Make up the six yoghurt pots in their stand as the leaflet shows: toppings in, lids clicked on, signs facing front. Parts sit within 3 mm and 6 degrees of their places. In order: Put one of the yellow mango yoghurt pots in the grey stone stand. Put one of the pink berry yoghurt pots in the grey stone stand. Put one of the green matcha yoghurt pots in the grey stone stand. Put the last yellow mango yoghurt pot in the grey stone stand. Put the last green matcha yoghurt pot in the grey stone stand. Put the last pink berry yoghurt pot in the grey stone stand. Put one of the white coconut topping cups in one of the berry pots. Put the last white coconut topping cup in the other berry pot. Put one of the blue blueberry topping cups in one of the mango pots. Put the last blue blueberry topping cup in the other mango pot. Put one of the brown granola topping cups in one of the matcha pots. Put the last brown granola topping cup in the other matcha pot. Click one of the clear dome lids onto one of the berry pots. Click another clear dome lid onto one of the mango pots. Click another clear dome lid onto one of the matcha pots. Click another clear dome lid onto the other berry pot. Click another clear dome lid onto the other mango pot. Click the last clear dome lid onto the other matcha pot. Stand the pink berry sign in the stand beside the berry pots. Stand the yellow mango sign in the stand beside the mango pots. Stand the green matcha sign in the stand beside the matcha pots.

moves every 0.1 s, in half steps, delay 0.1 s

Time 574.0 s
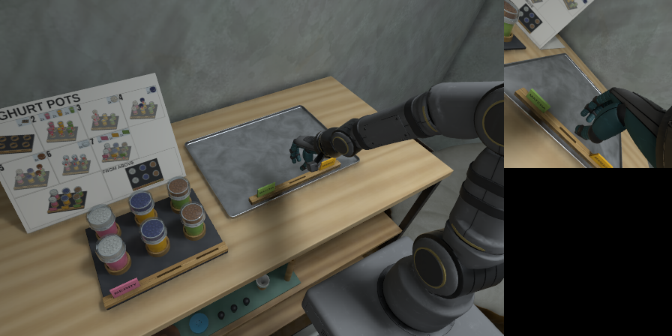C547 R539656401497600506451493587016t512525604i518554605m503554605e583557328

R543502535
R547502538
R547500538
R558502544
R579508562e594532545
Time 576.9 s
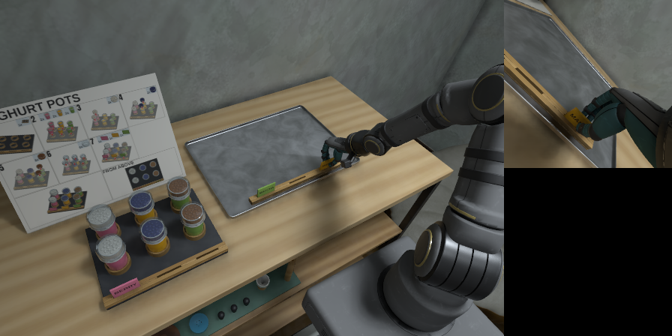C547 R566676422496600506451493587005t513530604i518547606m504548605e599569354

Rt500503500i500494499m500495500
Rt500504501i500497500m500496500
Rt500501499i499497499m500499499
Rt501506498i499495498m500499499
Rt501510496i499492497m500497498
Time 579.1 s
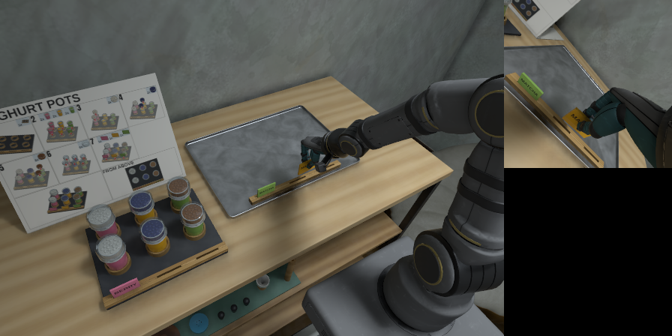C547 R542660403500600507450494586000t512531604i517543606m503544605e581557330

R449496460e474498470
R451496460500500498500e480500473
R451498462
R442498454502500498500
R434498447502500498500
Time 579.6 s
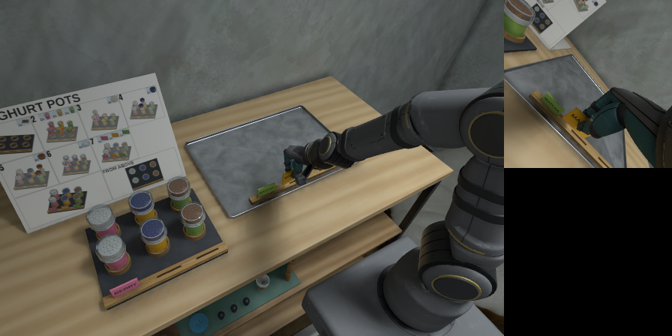C547 R530659393501600509450493587000t512531604i517543606m503544605e576557324

R427498439502500496500
R414498430t501511496
R399498417502500496500
R386496406502500496500
R382496401502500496500
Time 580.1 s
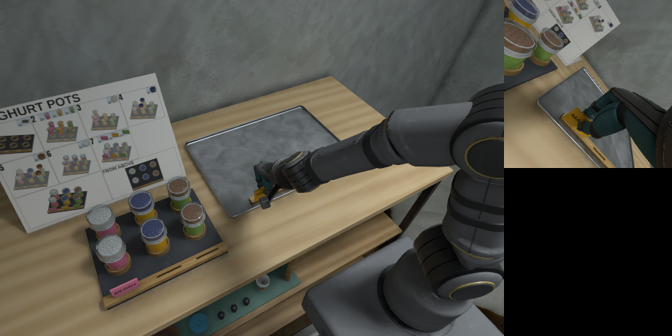C547 R509658376504599511450493586000t512532604i517543606m503544605e569558318

R382496401502500496500
R384496401
R384496403502498496500e435532469
R384496403e431540467
R384500405502500496500e429548467
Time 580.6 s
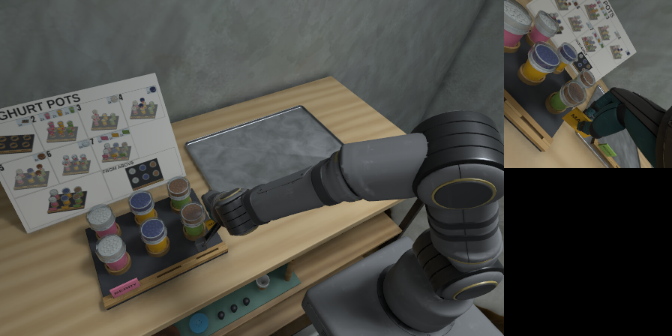C547 R481658353508599512450493586000t512532604i517543606m503544605e554565312

R387504408e428556471
R404522421502500498500e430562473
R429546441e438562477
R457558465e452554482
R481554487
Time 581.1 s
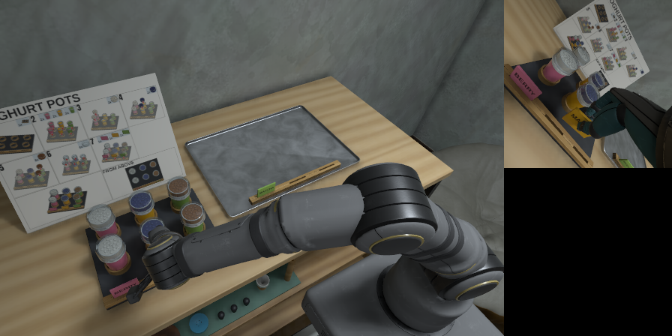C547 R462663336511599514450494586000t512532604i517543606m503544605e541576307

R496536498
hold
hold
hold
hold
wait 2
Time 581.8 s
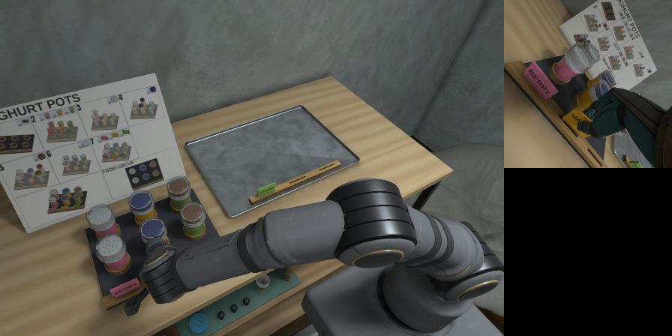C547 R460669335510599514450493586000t512532604i517543606m503544605e537581305

R502498504
hold
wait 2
R500500504498504502500
R500502506496506504500
R500504506
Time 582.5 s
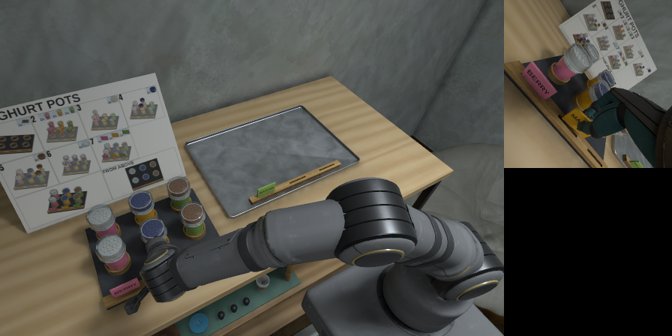C547 R460670336509599512451493587000t512532604i517543606m503544605e537581305

R500504504
R500508502t500511496i500493497m500497499
R500510502
R498510500500502502500
R496508498498502504500
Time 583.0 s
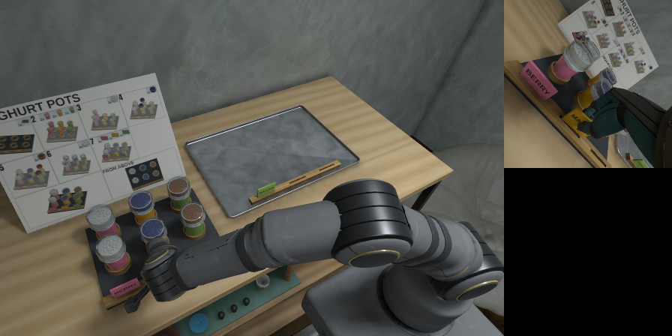C547 R460672336508599512452493588000t511532604i518543606m503545606e536582305

R498506498495500508500
R504506502491500515500
R506508504489500517500
R508510505489500517500
R508514505493500513500
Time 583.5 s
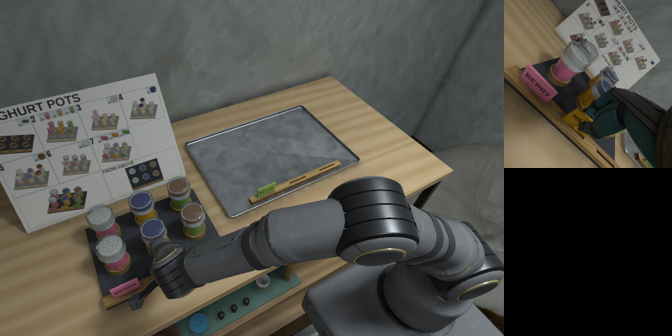C547 R460673336498600506453494588000t511532604i518543606m503545606e538580305

R508518505
R506516504498500502500t502510496m501495497
hold
hold
hold
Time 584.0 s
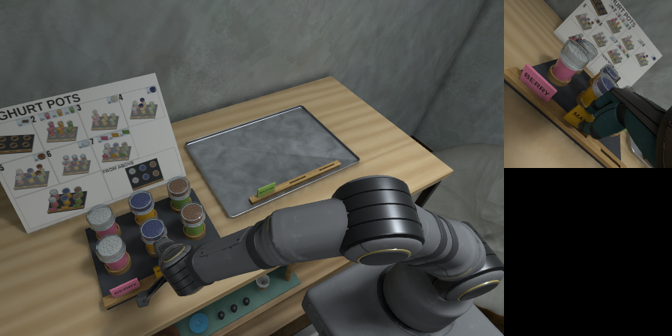C547 R460674336494600504454494588000t511532603i519543606m503545605e538579305

R504492502
R502478502
R502468502502500498500t503510497
R500468500504500494500
R500480500505500490500
